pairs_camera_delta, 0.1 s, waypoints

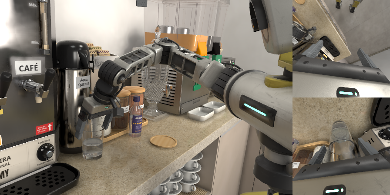R -171 103 775, -36 82 45, -60 17 -79, 102. L 0 -172 409, -6 97 25, 14 25 -96, 110. Camera 393, 6 -97 -25

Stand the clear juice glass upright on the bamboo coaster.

R: position x=-9 y=+19 z=+11 rotation rx=+0.0 ry=-0.1 rz=+0.1 | L: position x=+0 y=+0 z=+0
